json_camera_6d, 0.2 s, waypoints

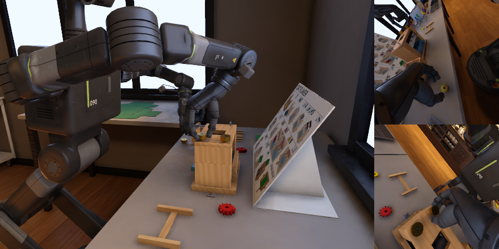R 41 25 673, 3 96 27, -99 7 -15, 21, tips 14 29 125, 24 64 126, 7 64 126, -10 40 66, -21 39 60. L -15 24 1067, 2 96 28, -9 -27 96, 37, tips 15 -21 124, 24 -73 125, 7 -73 125, -10 -40 66, -22 -39 59. Base. Camera 377, -2 -96 -28
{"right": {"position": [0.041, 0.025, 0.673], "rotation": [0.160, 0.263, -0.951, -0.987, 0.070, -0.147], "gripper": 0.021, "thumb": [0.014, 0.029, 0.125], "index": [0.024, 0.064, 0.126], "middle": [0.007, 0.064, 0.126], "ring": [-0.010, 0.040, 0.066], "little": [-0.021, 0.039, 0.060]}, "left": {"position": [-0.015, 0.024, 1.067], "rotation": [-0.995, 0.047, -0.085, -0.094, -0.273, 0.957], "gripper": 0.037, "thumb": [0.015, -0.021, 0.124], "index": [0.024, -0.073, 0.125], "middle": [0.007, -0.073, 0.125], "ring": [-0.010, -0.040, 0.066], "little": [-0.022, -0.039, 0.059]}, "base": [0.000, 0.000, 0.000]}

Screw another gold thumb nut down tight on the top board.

{"right": {"position": [0.042, 0.025, 0.673], "rotation": [-0.330, 0.266, -0.906, -0.944, -0.061, 0.326], "gripper": 0.004, "thumb": [0.017, 0.041, 0.121], "index": [0.023, 0.057, 0.124], "middle": [0.006, 0.057, 0.123], "ring": [-0.010, 0.040, 0.063], "little": [-0.020, 0.039, 0.057]}, "left": {"position": [-0.015, 0.024, 1.067], "rotation": [-0.995, 0.046, -0.085, -0.094, -0.273, 0.957], "gripper": 0.036, "thumb": [0.015, -0.021, 0.124], "index": [0.024, -0.073, 0.125], "middle": [0.007, -0.073, 0.125], "ring": [-0.010, -0.040, 0.066], "little": [-0.021, -0.039, 0.059]}, "base": [0.000, 0.000, 0.000]}
